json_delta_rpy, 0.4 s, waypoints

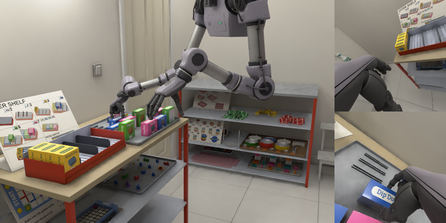R 493 -447 72, -9 7 -99, 68 -73 -11, 31, tips 15 15 124, 23 78 126, 5 44 74, -11 40 66, -27 38 60. L 380 280 269, 0 0 -100, -100 0 0, 96, tips 15 12 123, 26 -105 124, 5 -106 125, -16 -106 122, -40 -102 103. Base. Camera 637 1354 558, -23 -94 -25, -97 24 -1

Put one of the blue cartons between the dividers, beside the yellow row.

{"right": {"position": {"x": 0.9, "y": -0.4, "z": -3.5}, "rotation": {"roll": -0.1, "pitch": -0.2, "yaw": 0.0}, "grip": 0.23, "thumb": {"thumb_x": -0.1, "thumb_y": 6.7, "thumb_z": -0.4}, "index": {"index_x": -0.8, "index_y": -9.2, "index_z": -1.4}, "middle": {"middle_x": 0.0, "middle_y": 0.0, "middle_z": 0.1}, "ring": {"ring_x": -0.2, "ring_y": 0.0, "ring_z": 0.1}, "little": {"little_x": -0.3, "little_y": -0.1, "little_z": 0.1}}, "left": {"position": {"x": 0.0, "y": -0.2, "z": -0.1}}, "base": {"forward": 0.2, "left": 0.1, "turn_left": 0.0}}
